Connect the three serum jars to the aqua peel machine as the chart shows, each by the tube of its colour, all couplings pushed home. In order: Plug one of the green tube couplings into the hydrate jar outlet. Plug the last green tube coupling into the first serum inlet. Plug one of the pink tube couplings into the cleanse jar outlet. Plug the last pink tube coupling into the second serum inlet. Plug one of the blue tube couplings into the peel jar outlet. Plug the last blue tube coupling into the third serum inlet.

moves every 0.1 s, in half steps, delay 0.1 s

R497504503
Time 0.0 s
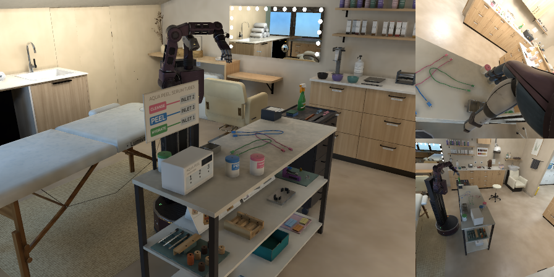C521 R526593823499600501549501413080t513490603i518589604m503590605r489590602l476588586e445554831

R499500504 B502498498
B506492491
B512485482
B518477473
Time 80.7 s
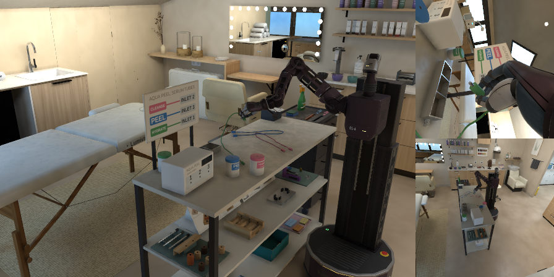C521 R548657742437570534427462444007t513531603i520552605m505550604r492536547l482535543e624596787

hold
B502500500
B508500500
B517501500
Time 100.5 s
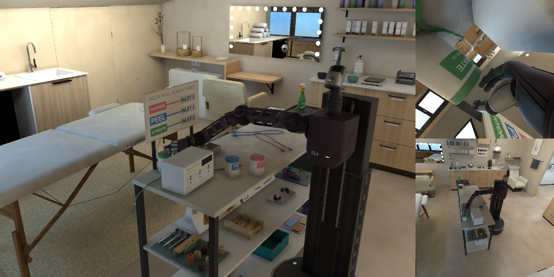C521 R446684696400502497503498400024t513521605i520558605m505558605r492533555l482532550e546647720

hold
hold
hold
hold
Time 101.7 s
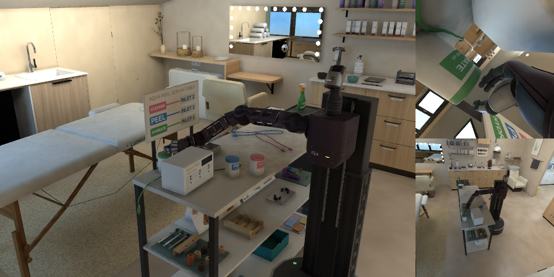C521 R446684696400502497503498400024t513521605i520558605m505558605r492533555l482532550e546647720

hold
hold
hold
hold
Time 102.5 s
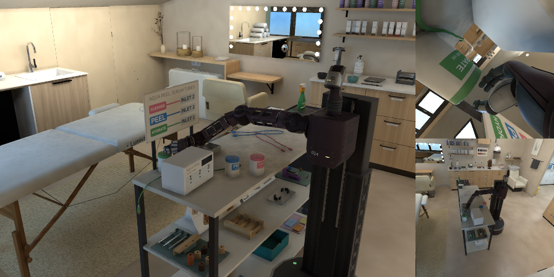C521 R446684696400502497503498400024t513521605i520558605m505558605r492533555l482532550e546647720

hold
hold
hold
hold
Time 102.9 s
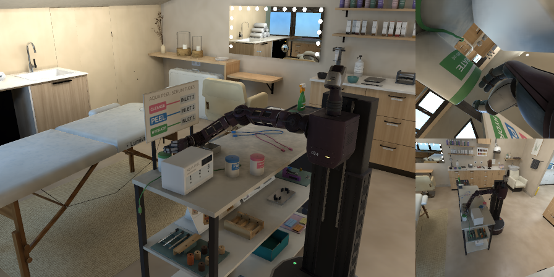C521 R446684696400502497503498400024t513521605i520558605m505558605r492533555l482532550e546647720

hold
R515490499t500499499i500501500
R527480500
R545458499t500499500
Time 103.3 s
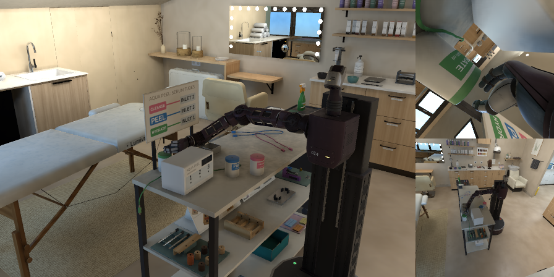C521 R448683696400502497503498400024t513521604i520558605m505558605r492533555l482532550e547643721

R555440500
R553436501
R541446501
R523470499
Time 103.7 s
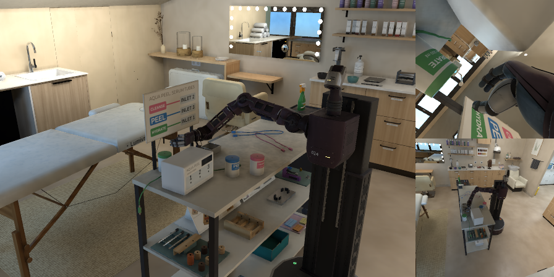C521 R457673696400502497503498400025t513520605i520559605m505558605r492533555l482532550e552627724

R509488498
hold
hold
hold
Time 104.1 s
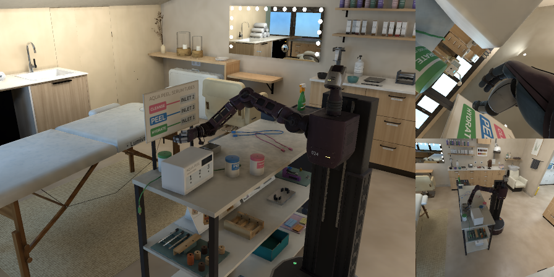C521 R458671696400502497503498400025t513520605i520559605m505558605r492533555l482532550e553625725

R502496498
R502490498e500494500
R502478498e500482500
R500464498e500470500
R500454498e500462500
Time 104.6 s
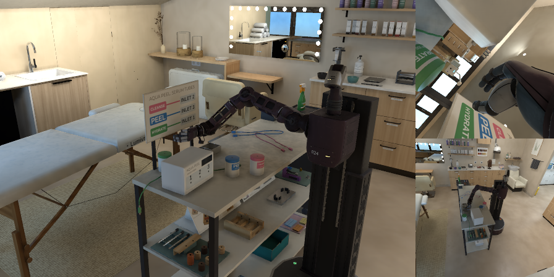C521 R458667696400502497503498400025t513520605i520559605m505558605r492533555l482532550e553622725

R503448497e500456500
R503448497e500454500
R502452498e498458500
R500456498e498460500
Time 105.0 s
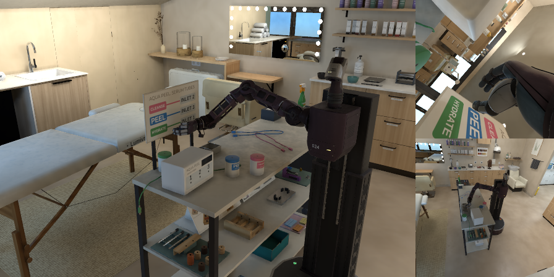C521 R458657696400502497503498400025t513520605i520559605m505558605r492533555l482532550e553612725

R500456498e498460500
R500454498e498458500
R502452498e498456500
R502452498e498456500
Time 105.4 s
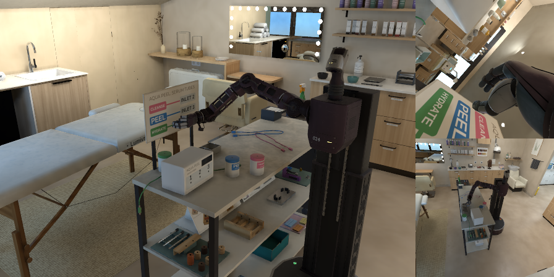C521 R458649696400502497503498400025t513520605i520559605m505558605r492533555l482532550e553603725

R503452497e498456500
R503452497e498458500
R502456498e498460500
R502456498e498460500
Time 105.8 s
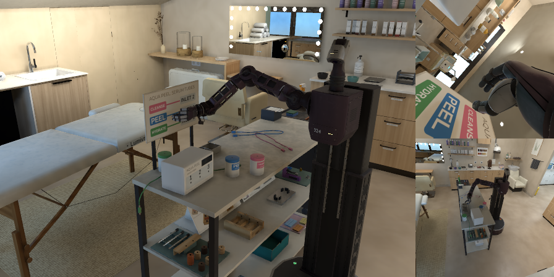C521 R458638696400502497503498400025t513520605i520559605m505558605r492533555l482532550e553594725

R500456498e498460500
R501454496e498458500
R501452496e498456500
R503452497e498454500
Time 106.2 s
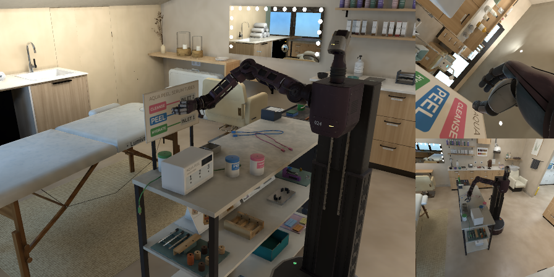C521 R458631696400502497503498400025t513520605i520559605m505558605r492533555l482532550e553585725

R502452498e498456500
R502458498e496460499
R502468498e496468499
R502480498
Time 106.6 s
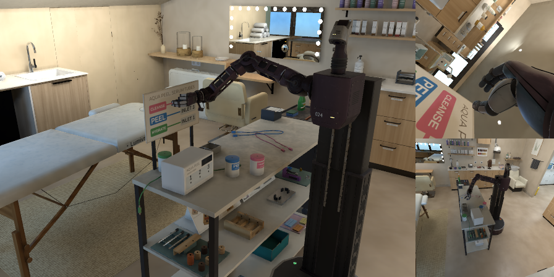C521 R458622696400502497503498400025t513520605i520559605m505558605r492533555l482532550e553576725

hold
hold
hold
R501498496
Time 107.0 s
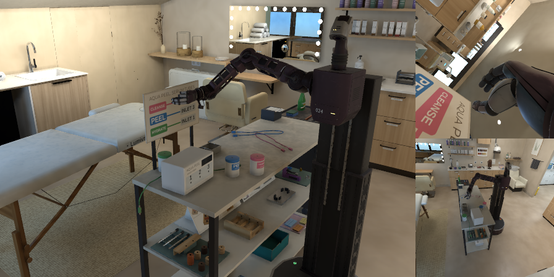C521 R458621697400502497503498400025t513520605i520559605m505558605r492533555l482532550e553576725

hold
hold
R500502500502502498500
R496516509507508495500
R491538525514520491500
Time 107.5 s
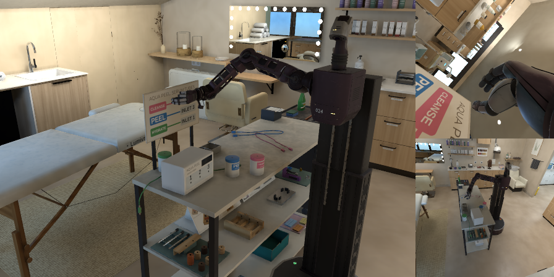C521 R458622697400503499501500400025t513520605i520559605m505558605r492533555l482532550e553576725

R489564541522530482500e489510494
R495592554531536472500e486510489
R508620567540540457500e486514489
R534644573545540444500e486518489
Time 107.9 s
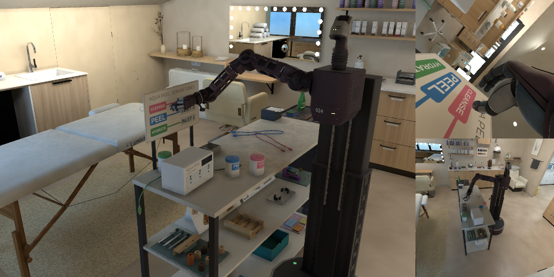C521 R456640709405518523481521404025t513520605i520559605m505558605r492533555l482532550e551578723

R567660571548532428500e486520489
R605670563543522413500e486526491
R642666545533510403500
R670652520518498397500e488530491
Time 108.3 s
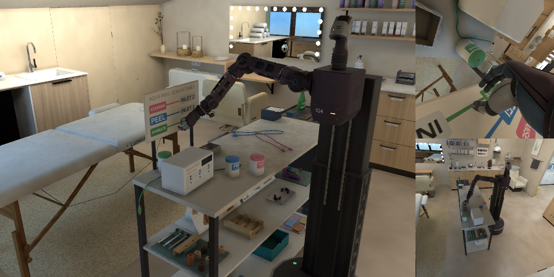C521 R475673722430554547489557418025t513520605i520559605m505558605r492533555l482532550e548582721

R684626492501488398500e489534494
R682592463481482406500e494534499
R671562446467480417500e498528500
R644532439455484431500e498528500
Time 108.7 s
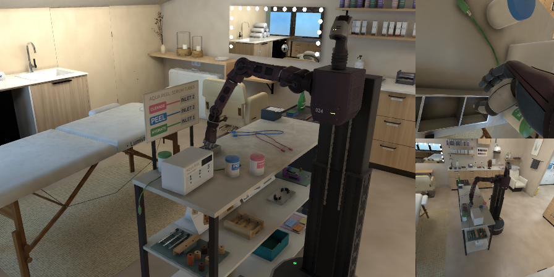C521 R507694719466585539528549417025t513520605i520559605m505558605r492533555l482532550e547587720

R620512436450486446500e502528502
R588498441455490462500e501524504
R561492452463494474500e500518502
R540492468473498484500
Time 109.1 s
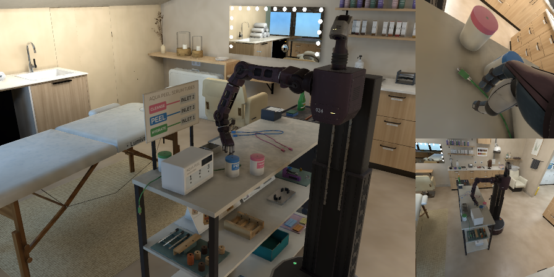C521 R529696707495599509546511412025t513520605i520559605m505558605r492533555l482532550e546591720

R518494481485500493500
hold
hold
hold
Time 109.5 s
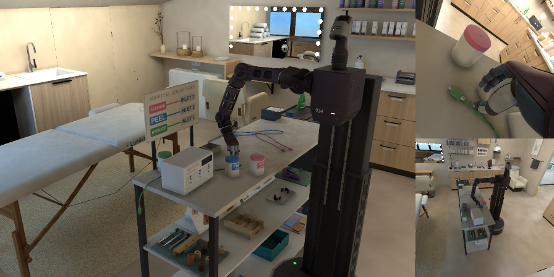C521 R533696703500600500546500411025t513520605i520559605m505558605r492533555l482532550e546592721

hold
hold
hold
R500500500
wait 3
R509512498500502502500
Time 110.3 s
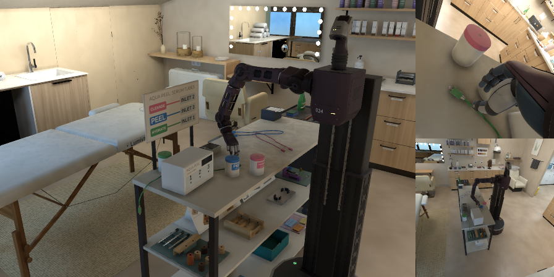C521 R533696704500600500546500411025t513520605i520559605m505558605r492533555l482532550e547592721

R515528499499504504500
R520548502496508507500
R524558503496510509500
R520558502496510507500
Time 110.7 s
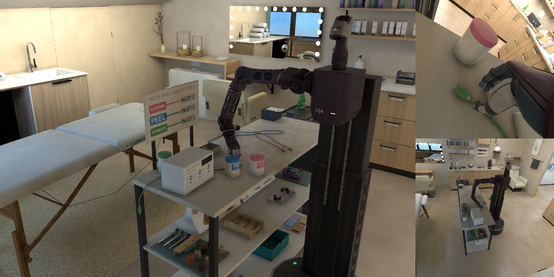C521 R536704704496600498542500409025t513520605i520559605m505558605r492533555l482532550e548599722

R512548501
R504532499
R503520497t500501500
R500510498t500507499i500498500m500497499l500501500
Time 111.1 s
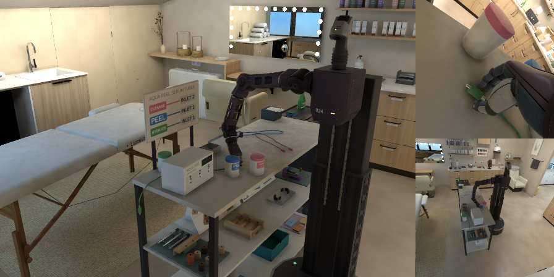C521 R537712704494600497540500408025t513521605i520559605m505558605r492533555l482532550e550606723

Rt500506500i500496500m500495500
hold
Rt500504500i500496500m500496500
Rt500504500i500496500m500495500
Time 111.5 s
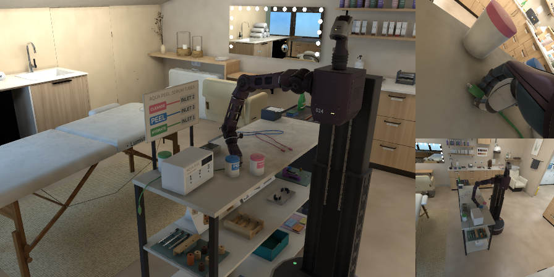C521 R537712704494600497540500408015t513526605i520555605m505553605r492533555l482533550e550606723

Rt500505500i500496500m500495500
Rt500505500i500495500m500495500
R503502497t500501500i500495500m499500500
Rt500506498i500498499m500498499
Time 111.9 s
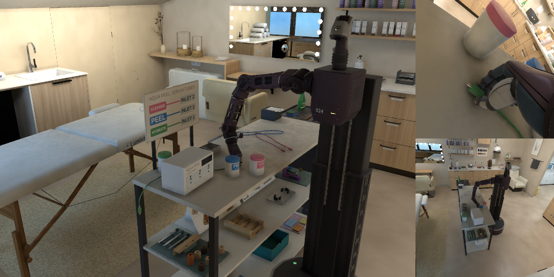C521 R537712704494600497540500408011t513527605i520552606m505549606r492533555l482533550e550606723

Rt501514495i499496498m500494497r500501498l501500499
Rt502522491i499493497m500491496r500500497l501500498
R500500498t503522491i498491497m499490495
R500492498r500500498l500500498
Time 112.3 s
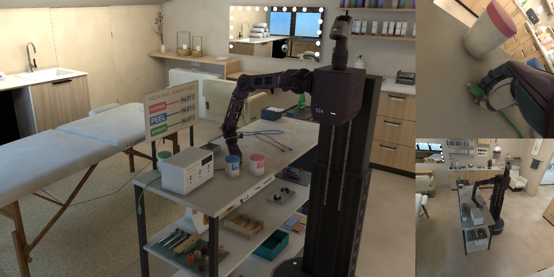C521 R537712704494600497540500408008t513530604i520552605m506549605r492534553l482533548e550606723

R500480498r500500498l500500498
R500456498r500500498
R502432498r500500498l500500498
R502410498
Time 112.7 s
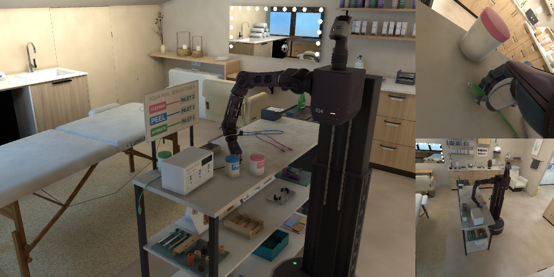C521 R537705704494600497540500408008t513530604i519552605m505549605r492533551l482533546e548598722

R501400496r500500498l500501498
R500430498
hold
R502496498r500501499l500501499
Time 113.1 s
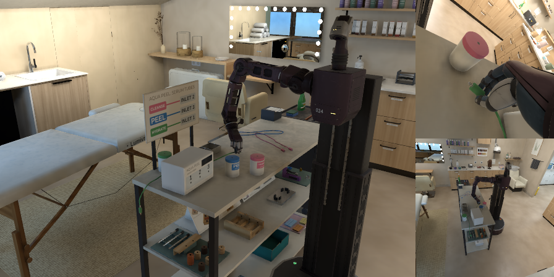C521 R537691704494600498540500408008t513530604i519552605m505549605r492533549l482534544e546584719

hold
hold
hold
Rr499501499l500500499
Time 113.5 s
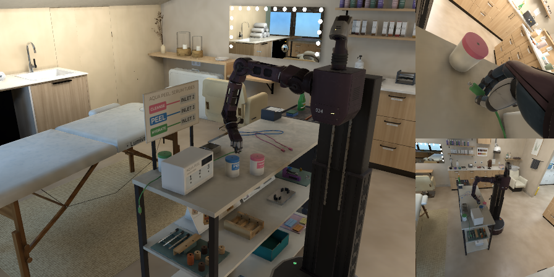C521 R537691704494600497540500408008t513530604i519552605m505549605r492534548l482535544e546584719

hold
hold
hold
hold
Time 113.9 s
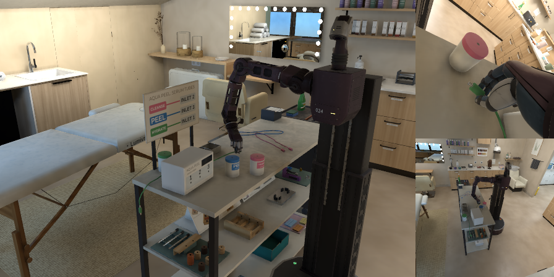C521 R537691704494600497540500408008t513530604i519552605m505549605r491535547l482535543e546584719

hold
hold
hold
hold
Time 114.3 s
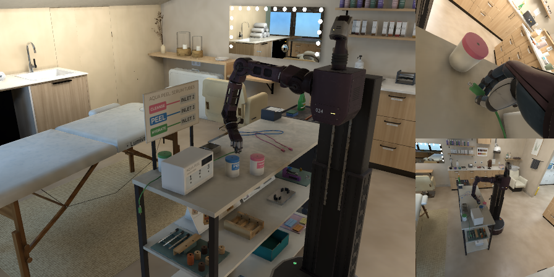C521 R537691704494600497540500408008t513530604i519552605m505549605r491535547l482535543e546584719

hold
R505490505502500498500
R510478512503498497500
R517460526506498491500
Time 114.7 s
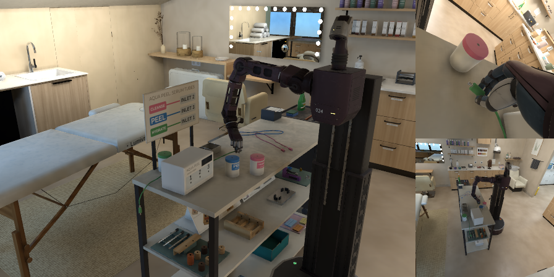C521 R538689706495600498540500408008t513530604i519553605m505549605r491535547l482535543e545582718

R523446536509496488500
R529434545510496484500
R533428548510496484500
R534424552512496482500
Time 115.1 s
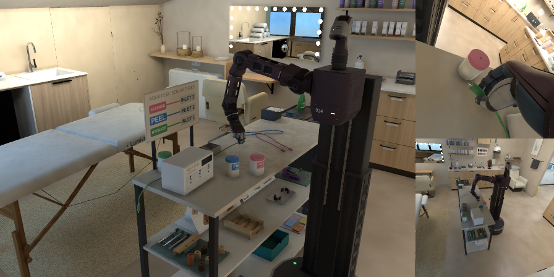C521 R543677714505600504542502409008t513530604i519553605m505549605r491535547l482535543e545572714

R534426552512494482500
R536428553512494482500
R537430555514496483500
R546440561514496483500
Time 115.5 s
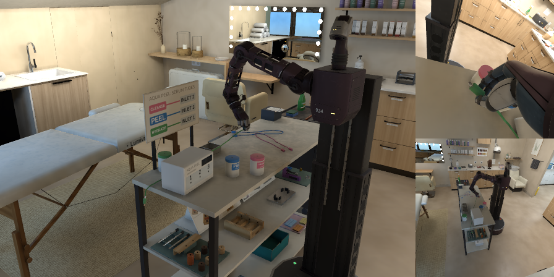C521 R550663726516598513546504411008t513530604i519553605m505549605r491535547l482535543e545563709

R558454565516494483500
R570470572518492483500
R579482578520494484500e493518505
R585488582520494484500
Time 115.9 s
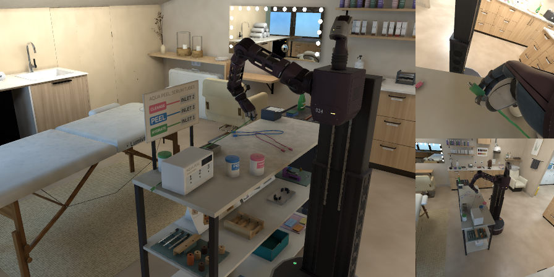C521 R566656743527593527551510414008t513530604i519553605m505549605r491535547l482535543e545562708

R586490584520492484500
R586492584520492484500
R588492584519492486500
R588492584521492486500
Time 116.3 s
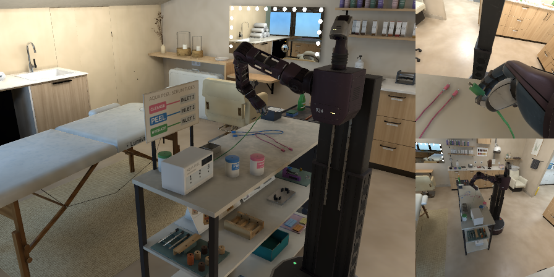C521 R583654760534585539556515419008t513530604i519553605m505549605r491535547l482535543e545568712

R587492582521492486500
R587492582520492484500
R586492584520492484500
R586494584521492486500
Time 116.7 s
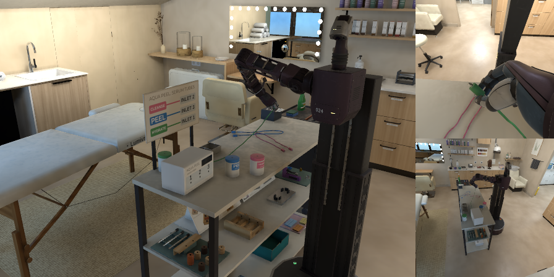C521 R598652776540577550561519423008t513530604i519553605m505549605r491535547l482535543e547578719

R588494584521492486500
R588492584522492484500
R586492584522492484500
R586494584521492486500
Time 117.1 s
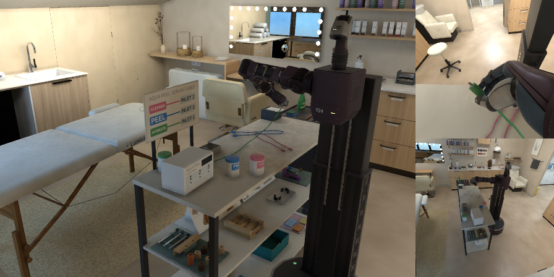C521 R616651793544565562567523429008t513530604i519553605m505549605r491535547l482535543e553592727

R587494582519492486500
R582494577519492488500
R573494569517494487500e570554537
R555496549514494491500e557534531
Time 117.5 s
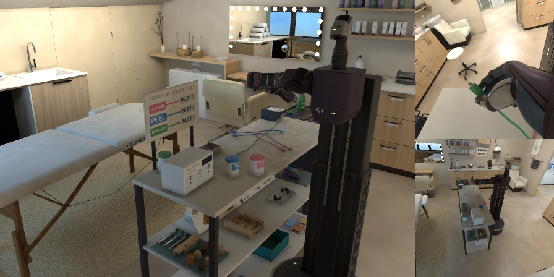C521 R632649810547553571572524435008t513530604i519553605m505549605r491535547l482535543e565607735

R538498533509496494500e543522519
R518500512e523514509
hold
hold
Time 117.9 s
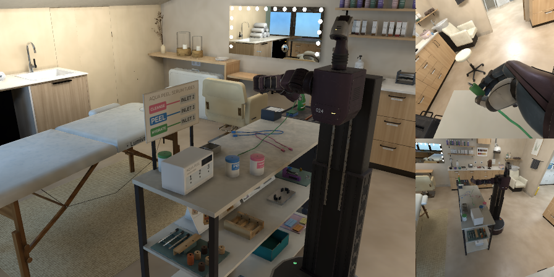C521 R637649814547549574573525437008t513530604i519553605m505549605r491535547l482535543e570610737

R501500496502500500500
hold
hold
R493502486502504500500
R483506472503512503500
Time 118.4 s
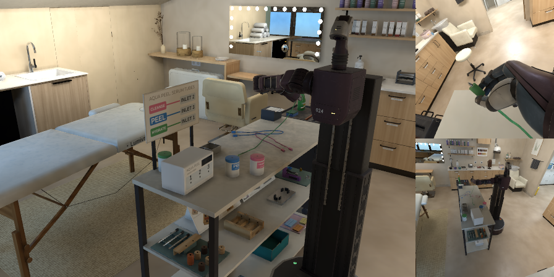C521 R637649814547548574573525437008t513530604i519553605m505549605r491535547l482535543e570610737

R468512450507522506500
R455520431511532506500
R445528413513542507500
R437532401514548509500
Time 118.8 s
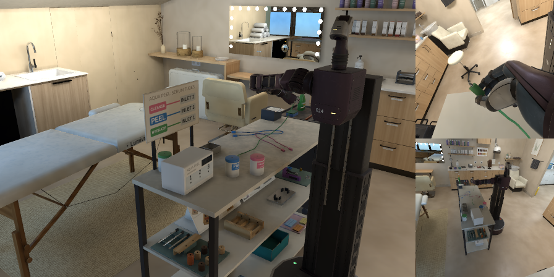C521 R629653802559546566558533425008t513530604i519553605m505549605r491535547l482535543e562606733

R434534398514552511500
R432534396514554511500
R434534396514554509500
R433534394514552509500
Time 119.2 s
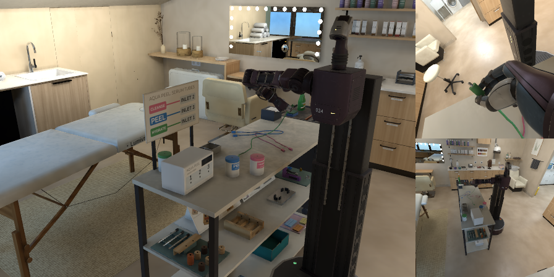C521 R616660782576545547527544414008t513530604i519553605m505549605r491535547l482535543e555599728

R432532396514552511500
R431528399516552514500
R426518406517554518500
R416508415516556522500
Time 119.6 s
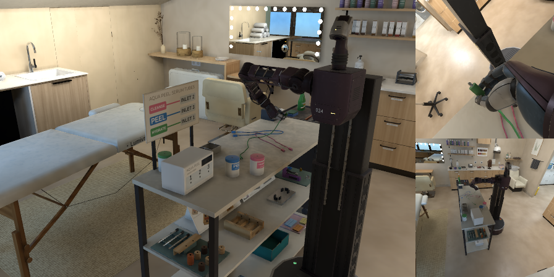C521 R605665764584547527498553415008t513530604i519553605m505549605r491535547l482535543e551590725

R406494425516554530500
R398482433519554535500
R393474438522554540500
R394470441522554540500
